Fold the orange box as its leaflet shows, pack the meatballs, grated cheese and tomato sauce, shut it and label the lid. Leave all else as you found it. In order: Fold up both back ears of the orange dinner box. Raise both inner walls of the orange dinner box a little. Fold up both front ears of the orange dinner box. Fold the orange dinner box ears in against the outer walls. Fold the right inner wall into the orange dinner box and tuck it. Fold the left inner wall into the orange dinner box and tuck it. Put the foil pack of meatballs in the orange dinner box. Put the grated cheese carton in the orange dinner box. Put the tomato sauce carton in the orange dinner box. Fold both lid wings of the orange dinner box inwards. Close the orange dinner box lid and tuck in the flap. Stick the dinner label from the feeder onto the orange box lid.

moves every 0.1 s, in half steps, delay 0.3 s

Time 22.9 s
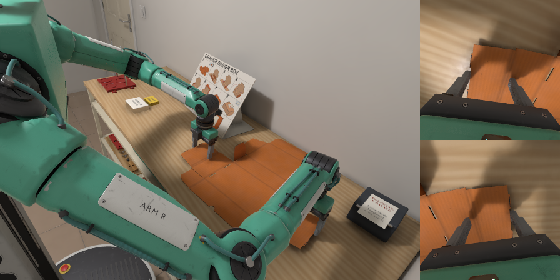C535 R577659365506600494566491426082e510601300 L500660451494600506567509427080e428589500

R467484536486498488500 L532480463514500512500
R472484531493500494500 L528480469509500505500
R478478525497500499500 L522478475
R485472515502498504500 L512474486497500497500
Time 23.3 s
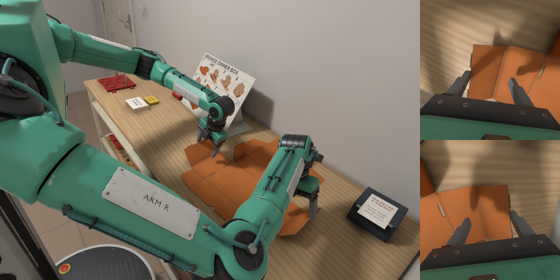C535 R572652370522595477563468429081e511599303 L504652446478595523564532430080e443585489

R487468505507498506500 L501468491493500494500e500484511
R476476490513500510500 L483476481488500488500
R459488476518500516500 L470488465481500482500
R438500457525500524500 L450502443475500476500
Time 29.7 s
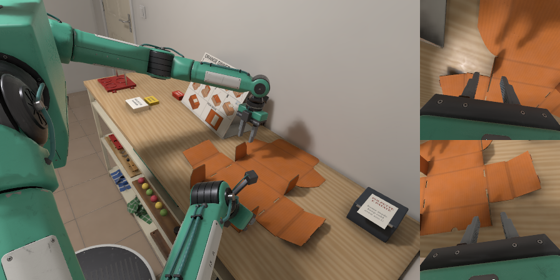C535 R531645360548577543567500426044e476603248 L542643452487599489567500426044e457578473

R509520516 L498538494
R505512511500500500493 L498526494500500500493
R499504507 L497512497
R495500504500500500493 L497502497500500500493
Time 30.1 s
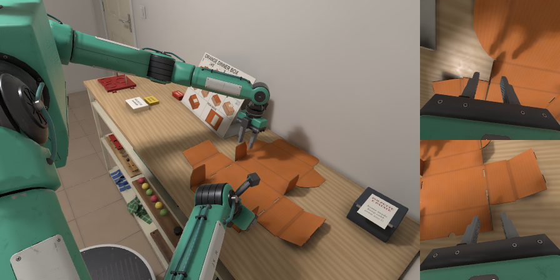C535 R534650363548577543566500425044e476607252 L543651451487598489567500425044e458581469

hold
R496498502500500500493 L498496501499500498493
hold
R498498501499500498493 L496498502500500500493
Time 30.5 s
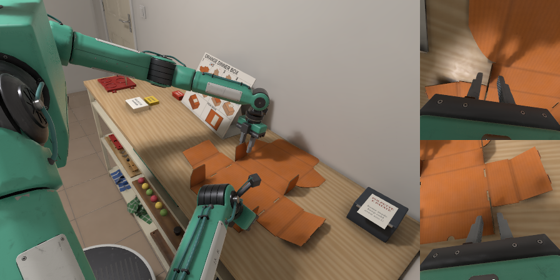C535 R534652365548577543566500425029e476609254 L543655450486598489567501425031e459583466

hold
R497498499500500500494 L497498499500500500493
hold
R496498502500500500497 L496498500500500500497
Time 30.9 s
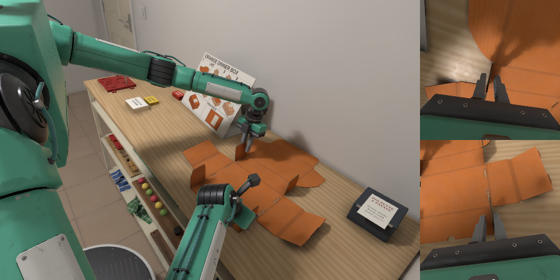C535 R534652365548577543566500425015e476609254 L543655450487598488567500425017e459583466

hold
R496498502500500500497 L496498502500500500497
hold
R498498501
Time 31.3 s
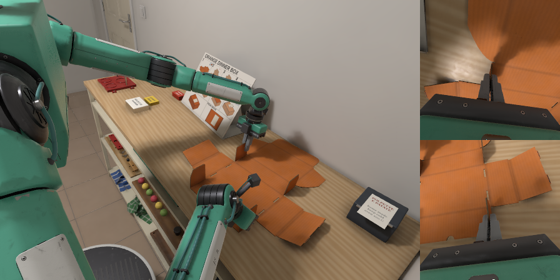C535 R534652365548577543566500425003e476609254 L543655450486598488567500425003e459583466

R501496502494500507504 L496496500503500497500
R505494507487500514500 L496494500504500494500
R512492512476500525500 L493492499509500490504
R516490517469500535500 L492488497514500483500e479498542
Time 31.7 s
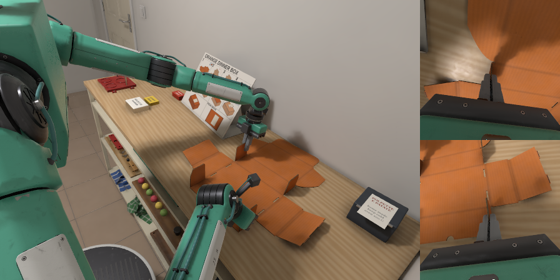C535 R534652365548577542566500425002e476609254 L543655450486598489566500425002e459583466

R520490522462500544500 L488486492520500476500e472496551
R524492525458500548500 L485484489523500473500
R525498528457500551500 L483484486526502469500
R526506530458500550500 L481484482529504466500
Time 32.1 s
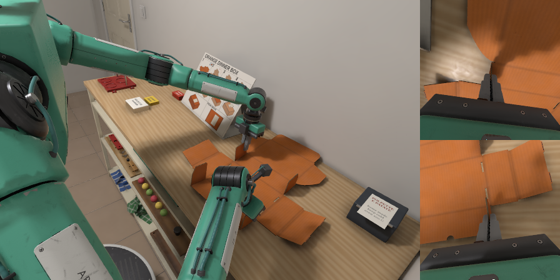C535 R537650367533590529566500425002e487609264 L542654449495600496567501426002e455583473

R529518531471500534500 L480486478534504462500
R529532533488502514500 L479490476535502459500
R528542529501502502504 L476494475535502459500e491508508
R525548528 L474502474534504462500e497514497
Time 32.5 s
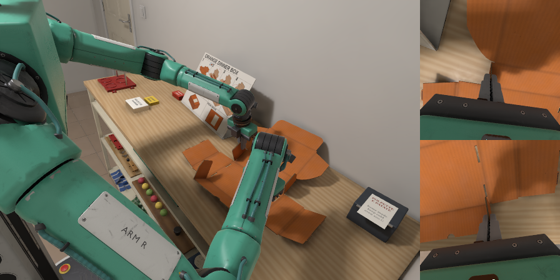C535 R543648372494600494567500426003e505605295 L539650447521595521567501426002e448582484

R522552526 L473510472527502471500e498520490
R516550522 L473518472516502482500e500522485
R511544515 L472526471509502490500e500524485
R504536509 L470532469506502493500e497528484
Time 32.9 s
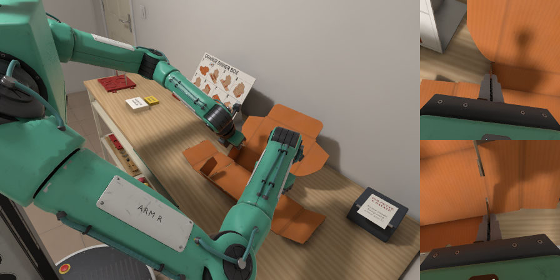C535 R549652378491599491567500426003e507605302 L535647443547578542567500426002e447583486

L471536473509504492504e498528481
R496518502 L477536477514502487500
R496514500 L481532482515502485500
R496512500 L489524489515502485500
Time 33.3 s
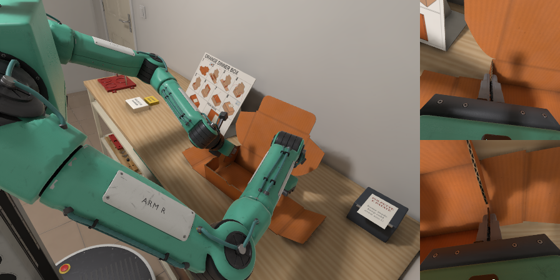C535 R553657381490599491567500426003e508605308 L529649438556565551568499426003e447587483

L493518494511502491500
L493518494509502492500
hold
hold
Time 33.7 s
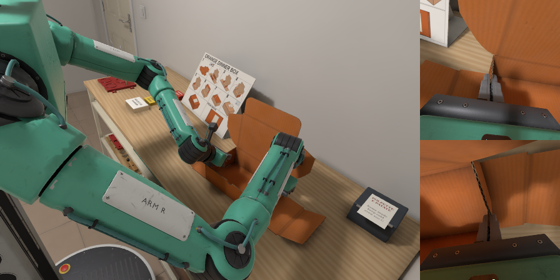C535 R553658382491599492567500426002e507606308 L526652435562554556567499426002e447592479

R496510500502502499522
hold
hold
hold
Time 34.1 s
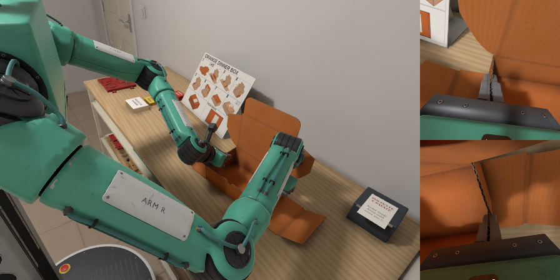C535 R553658382491599491567500426003e507606308 L526652435563553557567499426002e447592479

R500496500500502500500
R502486499
R503470501
R501448502
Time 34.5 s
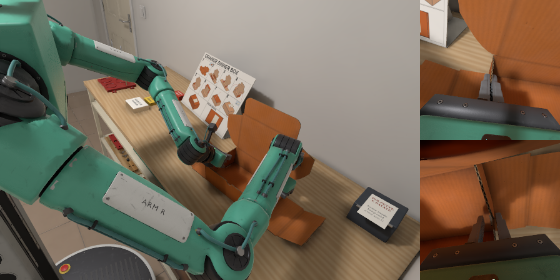C535 R552659382491599492567500425024e507606307 L526652434564553556566499425002e447592479

R503432501
R510426498e521470498
R521436489501500497492e526460489
R547460467503500492500
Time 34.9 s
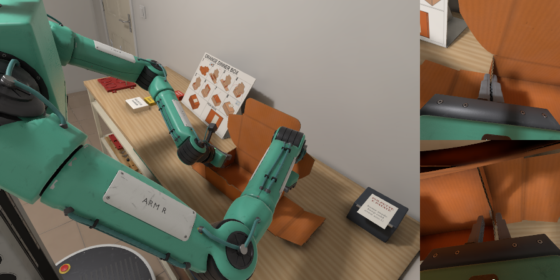C535 R553651382491599492566500425024e508605307 L526652434564553556566499425002e447592479

R569486447504500490494
R579500436503500488500
R581506435501498487497
R581514431497498484500
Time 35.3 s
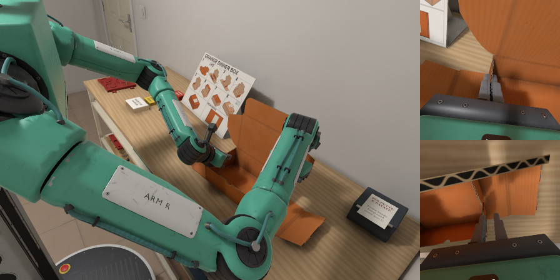C535 R563640375496600494566498425010e513597302 L526652434564553556566499425002e447592479

R573526432493500483497
R560542437486500482500
R545552453485500485500
R523560473490500491500
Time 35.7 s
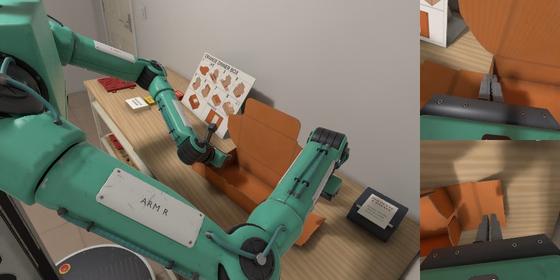C535 R578643363505600493566492426000e513594297 L526652434564553556566499425002e447592479

R507558491496500495500
R500544500
R498526501
hold
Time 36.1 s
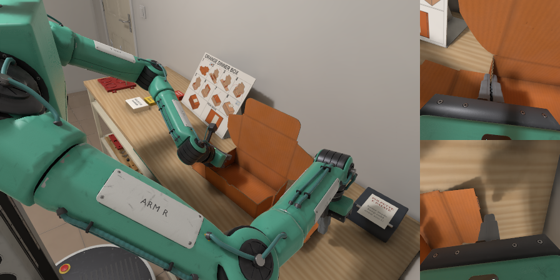C535 R586656354513598485565480427000e512596297 L526652434564553556566499425002e447592479

hold
R498498501
hold
hold
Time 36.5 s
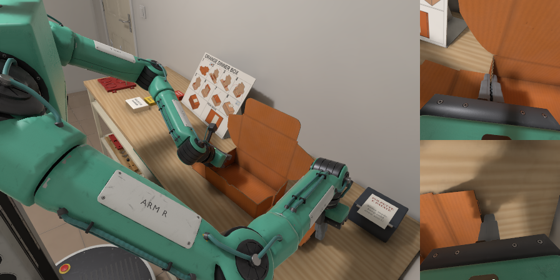C535 R586660354514598485565480427000e511597298 L526652434564553556566499425002e447592479

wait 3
R488494514511500511500
R479486526524500520509e504494505
R476466530528500525500
R471450534531500528534
R463444542535500531500
R458446548536500533528
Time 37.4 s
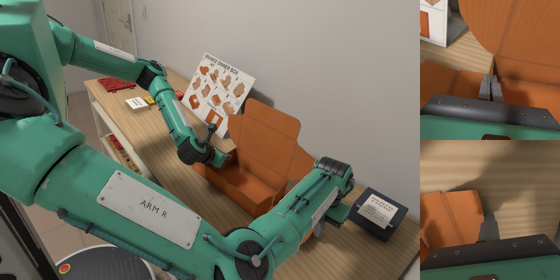C535 R585658356507600493566490425000e512597297 L526652434564553556566499425002e447592479

R455450552535500531500
R448464557534500529513
R442482564531500528500
R438494570528500525500
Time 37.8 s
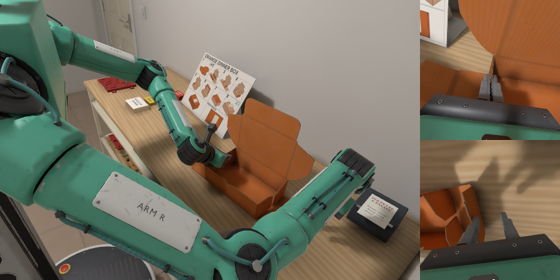C535 R578646364485597517565523427055e512595297 L526652434563553556567499425002e447592479

R438508570518502516500
R444514563
R453520553495500493500
R462524542490500482497
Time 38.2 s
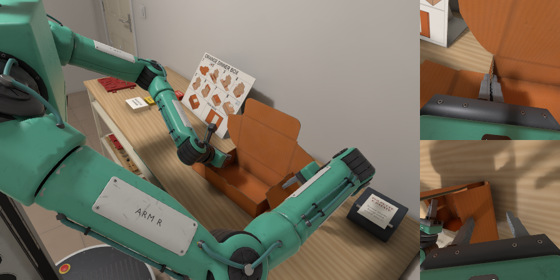C535 R565642379465585540556553437068e509602301 L526652434563553556567499425002e447592479

R474526526491502465500
R488528512494504450490e479518455
R499532503498506444500
R504536500502508443482
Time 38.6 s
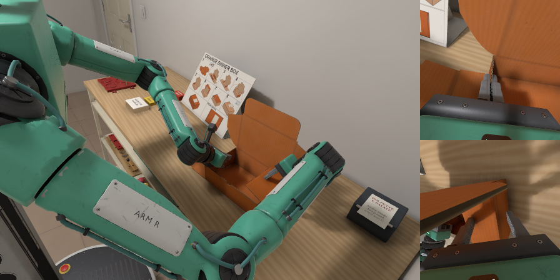C535 R556645389469587538558549436065e506606303 L526652434563553556567499425002e447592479

R514538496504512442500
R512538502504512448490
R520532496505512456490
R521526493508510468478
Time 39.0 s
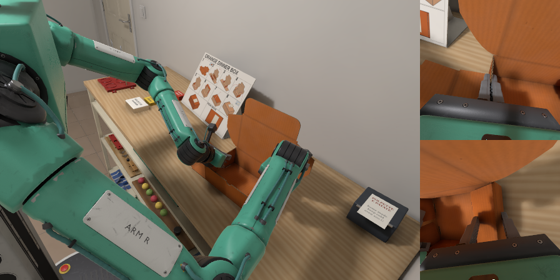C535 R556651389508593536569521431038e501610292 L526652434563553556567499425002e447592479

R518520492506506482500
hold
hold
hold
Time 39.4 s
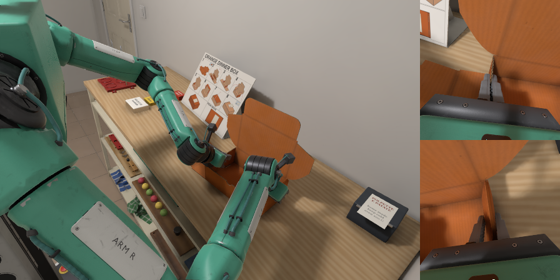C535 R560656388541583538567501425013e493615285 L525652434563553556567499426002e447592479

R503516501
R503524501
R503536501
R503544501
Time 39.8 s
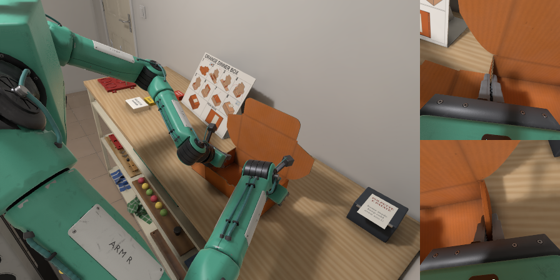C535 R560656388543581539567500425009e492616284 L525652434563553556567499426002e447592479

R500544500
R500546500
R500546500
R502544499498502501503
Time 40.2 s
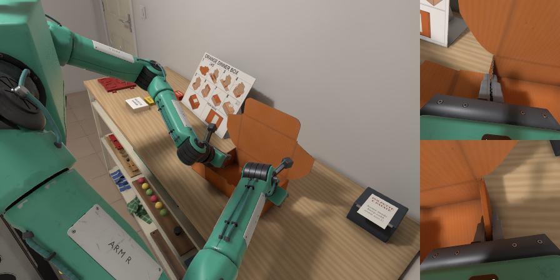C535 R561658388544581539567500425009e492617285 L525652434563553556567499426002e447592479

hold
R503542501
R503542503
hold
